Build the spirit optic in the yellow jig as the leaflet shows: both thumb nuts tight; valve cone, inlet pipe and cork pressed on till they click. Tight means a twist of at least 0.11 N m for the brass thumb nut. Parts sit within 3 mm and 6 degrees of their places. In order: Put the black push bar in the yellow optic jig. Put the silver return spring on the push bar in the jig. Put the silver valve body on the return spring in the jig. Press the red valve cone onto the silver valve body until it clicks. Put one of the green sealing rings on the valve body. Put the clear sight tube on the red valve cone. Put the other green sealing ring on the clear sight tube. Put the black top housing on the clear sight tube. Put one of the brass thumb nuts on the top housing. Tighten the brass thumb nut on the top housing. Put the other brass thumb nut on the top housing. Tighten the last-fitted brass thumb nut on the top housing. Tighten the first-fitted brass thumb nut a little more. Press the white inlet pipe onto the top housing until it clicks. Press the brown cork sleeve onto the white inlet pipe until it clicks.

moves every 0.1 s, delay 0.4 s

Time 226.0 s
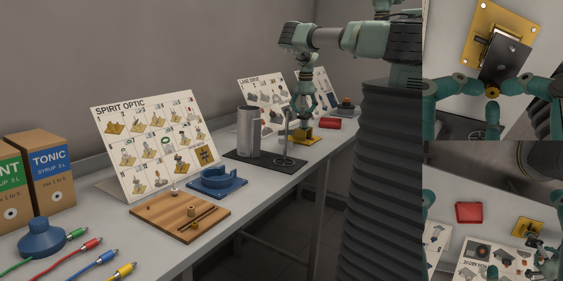C518 R684518612500600500421500439142t500418647i571541647m429541647e746447579 L601579588500600499586500550023t500520632i517490632m483490632e571498528

L500499498500430500500
L500499498500431500500
L500498498500431500500
L500498498500430500500
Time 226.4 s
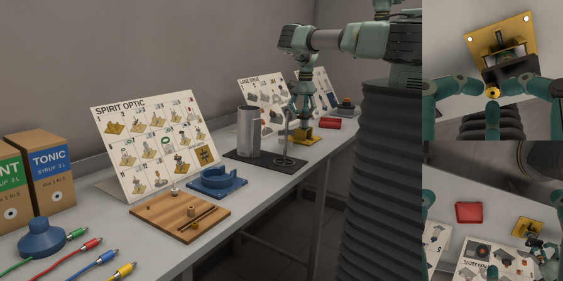C518 R684518612500600500421500439142t500418647i571541647m429541647e746447579 L601579588501600499529500596023t500520632i517490632m483490632e570500527

L500499498500430501500
L500499498500430501500
L500499498500431500500
L500498499500431500500
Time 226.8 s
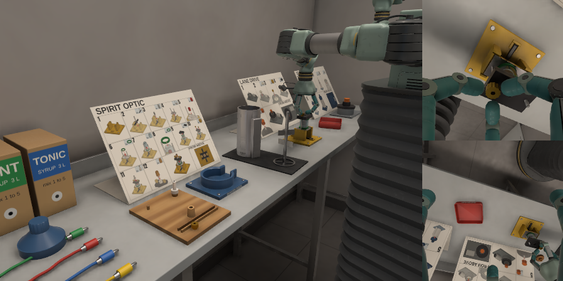C518 R684518612500600500421500439142t500418647i571541647m429541647e746447579 L601578588501600500448501585023t500520632i517490632m483490632e568504526

L500499499500430500500
L500499498500430500500
L500499498500430500500e502518498
L500499498500432500500
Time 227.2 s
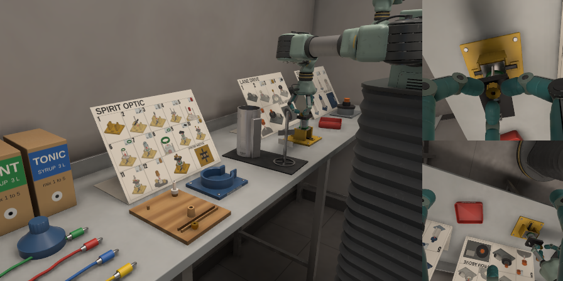C518 R684518612500600500421500439142t500418647i571541647m429541647e746447579 L601578588500600500402500518023t500520632i517490632m483490632e568507526

L500499498500440500500
L500499498500451500500
L500499498501470500500
hold
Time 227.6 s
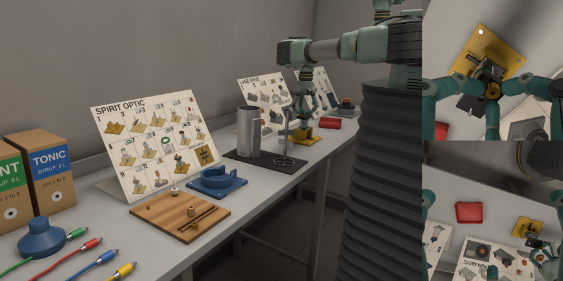C518 R684518612500600500421500439142t500418647i571541647m429541647e746447579 L601579588500600500428500431023t500520632i517490632m483490632e568512525

L500498498500496500500
hold
hold
Lt500496500i497502500m503502500
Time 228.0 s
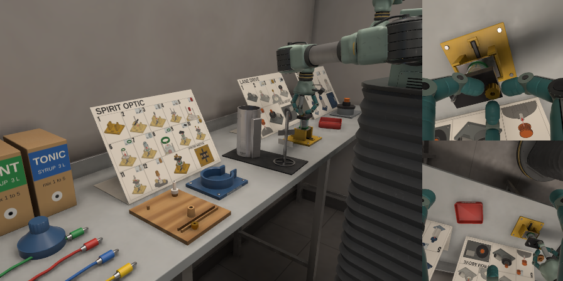C518 R684518612500600500421500439142t500418647i571541647m429541647e746447579 L601579588500600500456500410023t500520632i517490632m483490632e568515525

Lt500495500i496502500m504502500
hold
Lt500496500i496502500m504502500
Lt500497500i496502500m504502500
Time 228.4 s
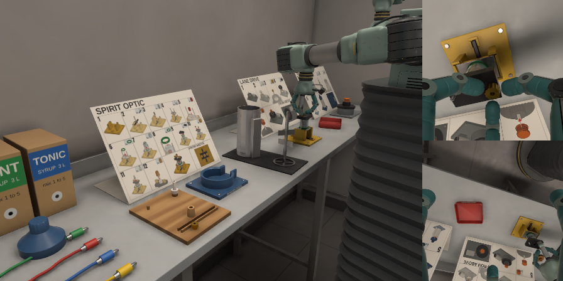C518 R684518612500600500421500439142t500418647i571541647m429541647e746447579 L601579588500600500456500410023t500519632i517490632m483490632e568515525

L500499499t500497500i496502500m500500501
L500499499t500501500i499501499m501501499
Lt500498498i497502497m504503497
L499499499500502500500i496502496m505503496
L499499498500514500500t500497498i496502497m505503497
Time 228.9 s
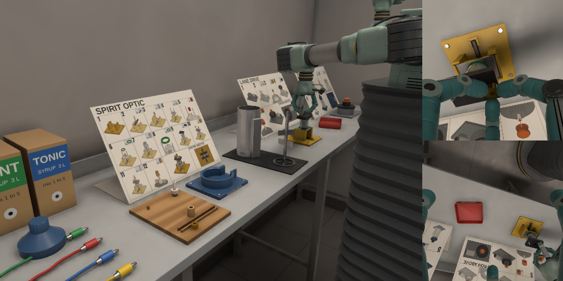C518 R684518612500600500421500439142t500418647i571541647m429541647e746446579 L601578588500600500456500410013t500514633i512493633m487492633e568515525

L499499498501529500500i496502498
L500499498501547500500
L500499498501559500500
L500499498500566500500
L500499498500569500500
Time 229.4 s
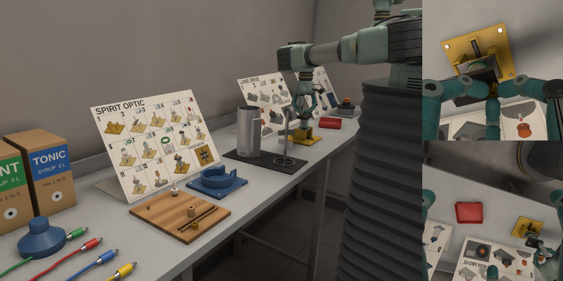C518 R684518612500600500421500439142t500418647i571541647m429541647e746447579 L601578588500600500444500417012t500514632i512493632m487493632e568514525

L500499499500569501500
L500499499500570500500m505502497
L500499499500570500500
L500499498500570500500
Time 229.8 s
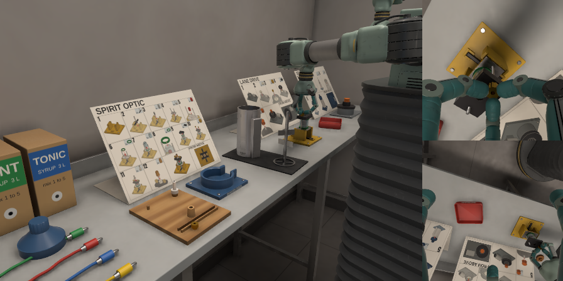C518 R684518612500600500421500439142t500418647i571541647m429541647e746446579 L601578588500600500405500468012t500514632i512493632m487493632e568509525

L500499498500569500500i496503498
L500499498500569500500
L500499498500570500500
L500499498501570500500
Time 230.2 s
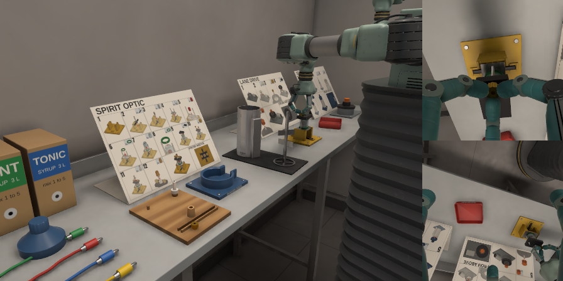C518 R684518612500600500421500439142t500418647i571541647m429541647e746446579 L601578588500600500413500550012t500514632i512493632m487493632e569505526

L500499498501570500500
L500499498500570500500
L500499498500570500500
L500499498500569500500
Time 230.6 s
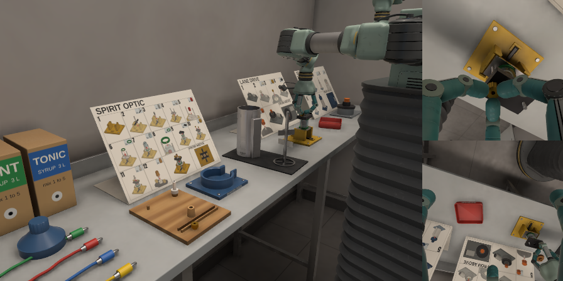C518 R684518612500600500421500439142t500418647i571541647m429541647e746446579 L600578588500600500490500600012t500514632i512493632m487493632e569501527

L500499498500569500500
L500499498500570500500
L500499498500570500500
L500499498500570500500
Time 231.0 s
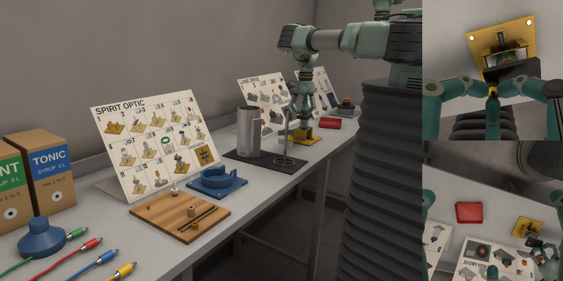C518 R684518612500600500421500439142t500418647i571541647m429541647e746446579 L600578588500600500560500580012t500514632i512493632m488493632e570498527

L500499498500569500500
L500499498500569500500
L500499498500570500500
L500499498500568500500
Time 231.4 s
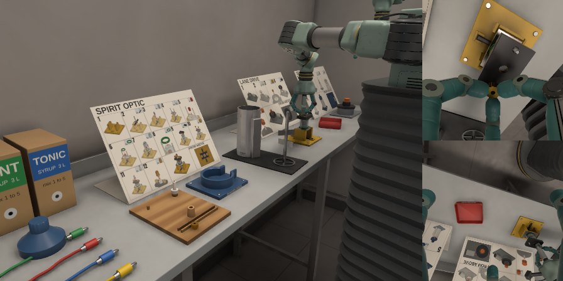C518 R684518612500600500421500439142t500418647i571541647m429541647e746446579 L600578588500600500600500497012t500514632i512493632m488493632e571496528

L500499498500560500500
L500499498500549500500
L500499498500531500500
L500499498500515500500i497503498m504502498
